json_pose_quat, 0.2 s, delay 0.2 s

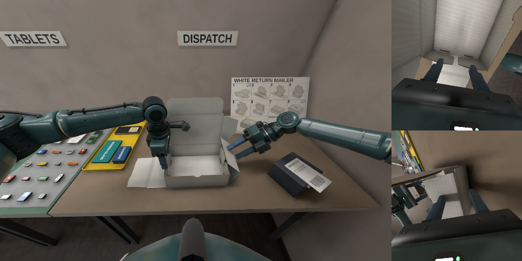R 468 -163 902, -2 76 -65, 2 -65 -76, 58. L 442 106 901, 1 -1 -100, -100 -2 -1, 62. Base. Head -1 38. Camera 113 -2 1288, 79 -1 -61, -2 -100 0
{"right": {"position": [0.468, -0.163, 0.902], "rotation": [0.420, -0.907, -0.012, 0.004], "gripper": 0.058}, "left": {"position": [0.442, 0.106, 0.901], "rotation": [0.000, 0.715, -0.699, 0.007], "gripper": 0.062}, "base": [0.000, 0.000, 0.000], "head": [-0.017, 0.663]}

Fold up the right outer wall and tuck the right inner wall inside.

{"right": {"position": [0.470, -0.112, 0.906], "rotation": [0.348, -0.938, -0.011, 0.006], "gripper": 0.067}, "left": {"position": [0.441, 0.108, 0.884], "rotation": [0.003, 0.715, -0.699, 0.001], "gripper": 0.064}}
